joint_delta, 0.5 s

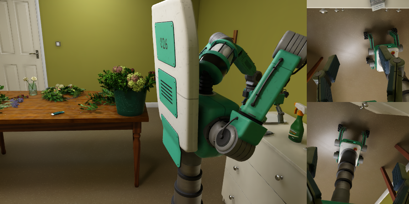R joints 152 -1 47 100 -22 -62 55, 400 -16 1073, 0 0 -100, 0 -100 0, 116. L joints 153 -13 -8 104 19 -51 -9, 488 273 1010, -1 0 -100, 8 -100 0, 70. Torso joints 263. Base. Camera -423 -905 1474, 23 92 -30, 97 -24 3

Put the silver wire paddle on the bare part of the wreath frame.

R501500500501500501501500 L366501563351448513637500
